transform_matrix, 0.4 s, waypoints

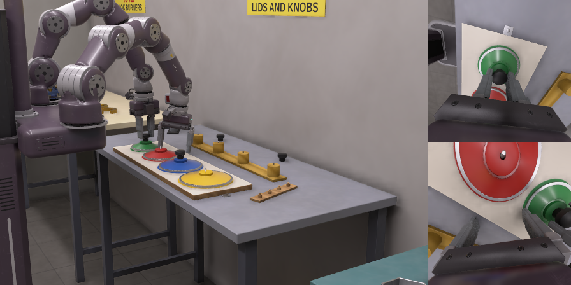R 465 46 25, -9 8 -99, -72 68 12, 94. L 388 118 67, 1 -1 -100, 100 2 1, 31. Base. Camera -442 -1678 512, 51 83 -24, 85 -53 -1
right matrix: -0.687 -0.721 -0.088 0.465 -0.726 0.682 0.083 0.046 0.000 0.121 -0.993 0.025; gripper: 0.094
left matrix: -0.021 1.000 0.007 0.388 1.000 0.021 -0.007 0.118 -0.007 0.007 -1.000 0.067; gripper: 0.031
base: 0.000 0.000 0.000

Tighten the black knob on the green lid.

right matrix: -0.690 -0.720 -0.078 0.465 -0.724 0.685 0.077 0.047 -0.002 0.110 -0.994 0.026
left matrix: -0.022 1.000 0.011 0.388 1.000 0.022 0.002 0.119 0.002 0.011 -1.000 0.066; gripper: 0.045
